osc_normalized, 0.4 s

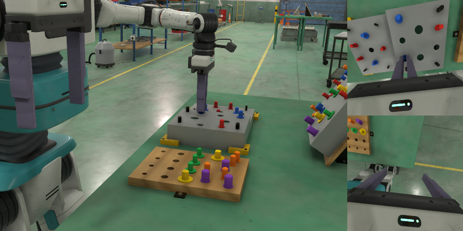R 288 -310 245, 0 0 -100, 0 -100 0, 128. L 382 364 79, 0 0 -100, 0 -100 0, 11. Base. Camera 618 -825 413, -25 92 -29, 96 27 3

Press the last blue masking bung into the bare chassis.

[0.000, 0.000, 0.000, 0.000, 0.000, 0.000, -1.00, 0.001, 0.000, -0.031, 0.000, 0.000, 0.000, 1.00, 0.000, 0.000, 0.000]
